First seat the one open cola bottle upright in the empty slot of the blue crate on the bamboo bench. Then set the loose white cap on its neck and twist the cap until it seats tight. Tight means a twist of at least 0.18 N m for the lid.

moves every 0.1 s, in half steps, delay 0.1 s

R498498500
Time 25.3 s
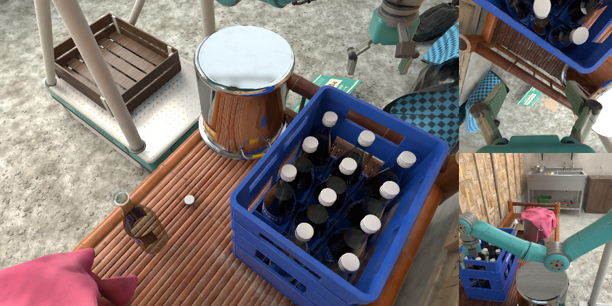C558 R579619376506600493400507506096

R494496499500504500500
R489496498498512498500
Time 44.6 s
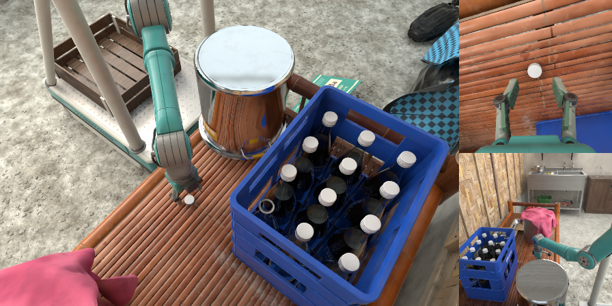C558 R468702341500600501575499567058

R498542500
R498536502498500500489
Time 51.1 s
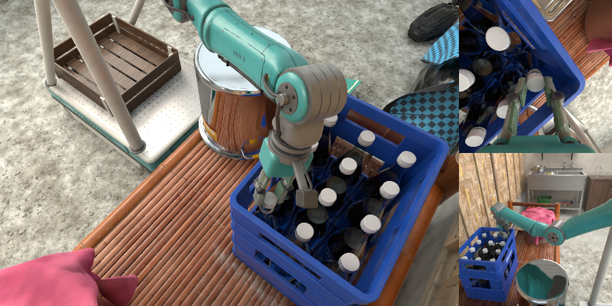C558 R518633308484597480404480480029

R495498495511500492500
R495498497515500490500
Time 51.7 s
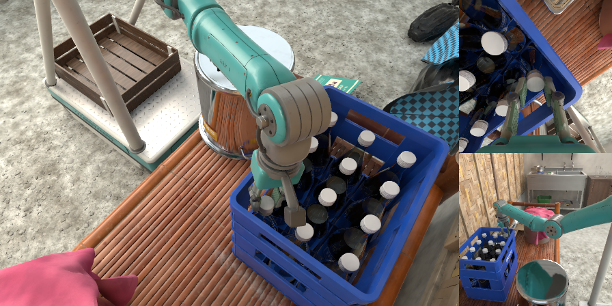C558 R517634306495600494403494478029

R498504502509500492500
R501504504
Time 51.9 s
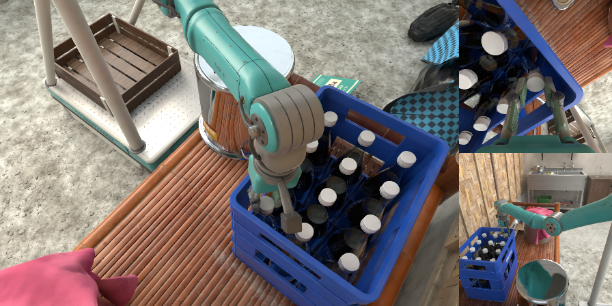C558 R517634306498600498403498478029

R501504504502500498500
R501502504
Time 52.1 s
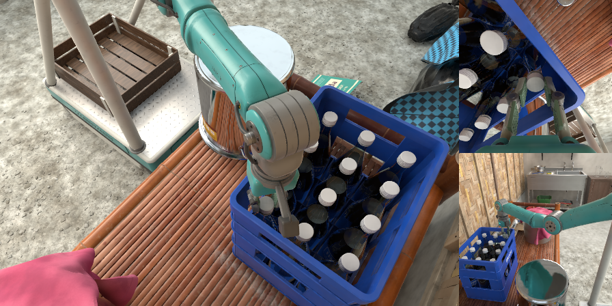C558 R517635307500600500403500477029

R501500504
hold
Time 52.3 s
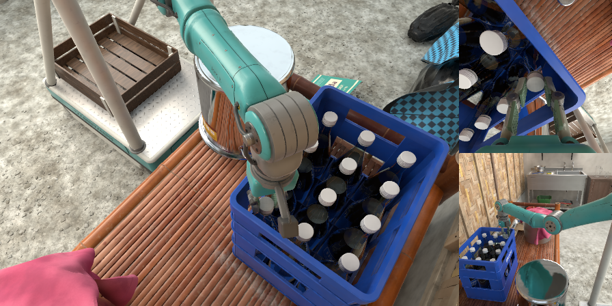C558 R517635307500600500403500478029

hold
R500502502500522500500
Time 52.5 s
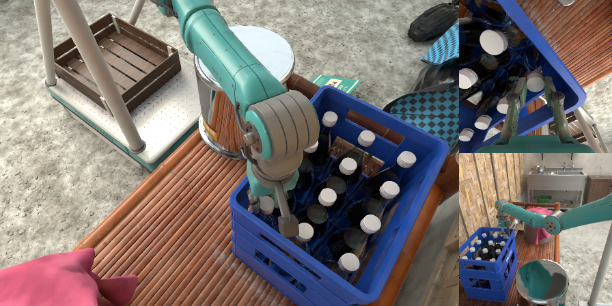C558 R517635307500600500403500478029

R500502502500548500500
R503504504500574500500
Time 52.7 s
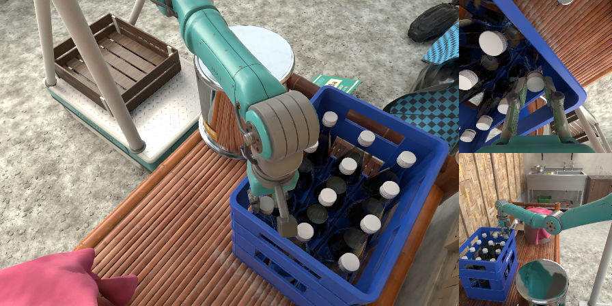C558 R517635307500600500401500489029

R503504504500594500500
R503504504500604500500
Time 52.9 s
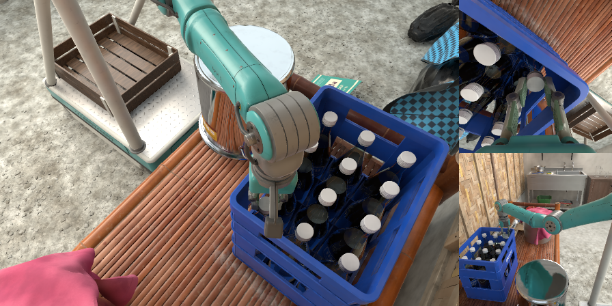C558 R518635307500600500402500520029

R503504504498606500500
R505504505498606500500
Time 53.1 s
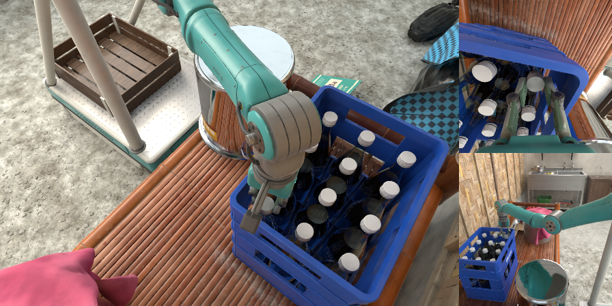C558 R518635307500600500417500556029

R507504507496606501500
R507504507496608501500
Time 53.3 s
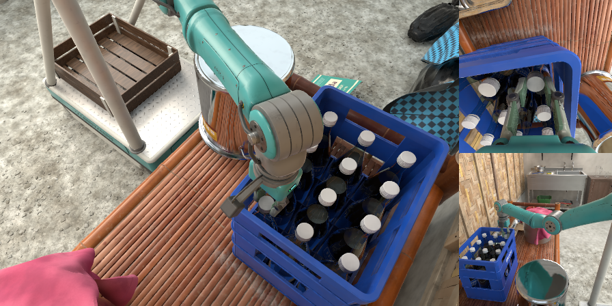C558 R518635307499600499445500584029

R505504507494608501500
R506504509494606499500
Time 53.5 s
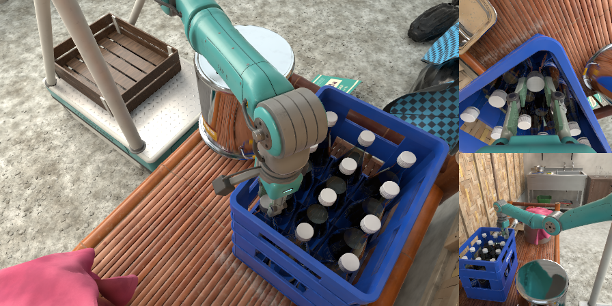C558 R519635307498600498483502598029

R506504509494606499500
R504504510493606497500
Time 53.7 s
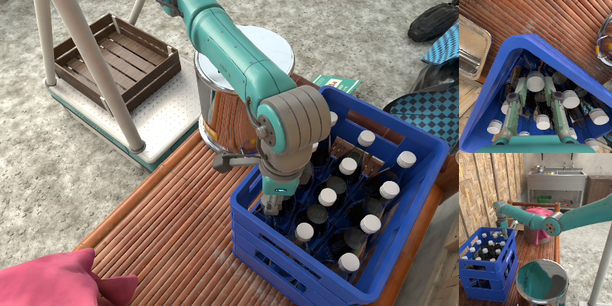C558 R520635308497600497522504597029

R504504510491606497500
R504504510493606497500
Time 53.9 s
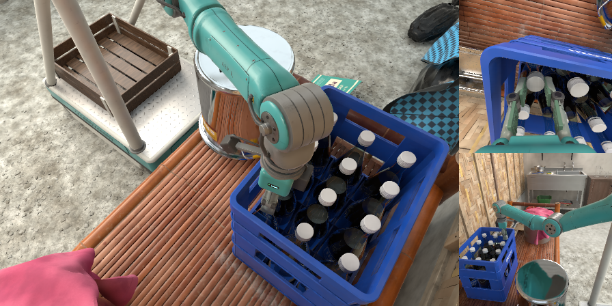C558 R520635308496600495558506581029

R503504508493606495500
R501504506493606493500
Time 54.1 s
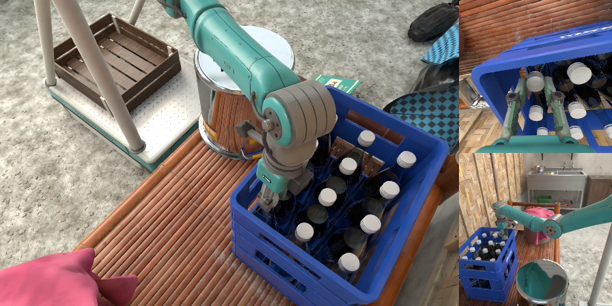C558 R520635309495600494585507552029

R499504506495606493500
R499504506495606493500
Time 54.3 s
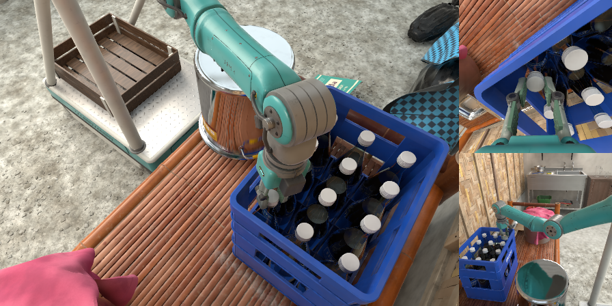C558 R520635309495600494599506515029

R499504506495606493500
R501504508495606493500
